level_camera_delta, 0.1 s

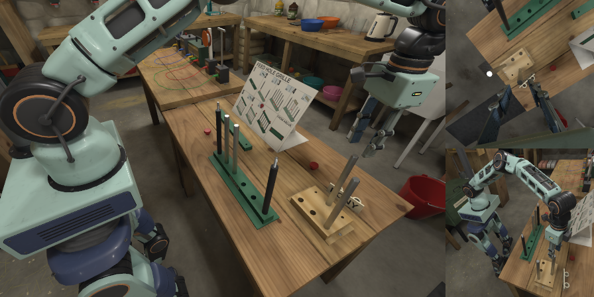R 347 325 398, -1 100 0, -12 0 99, 45. Base. Camera 621, -1 65 76, 100 1 0

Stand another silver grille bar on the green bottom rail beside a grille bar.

R500516500 B500500500
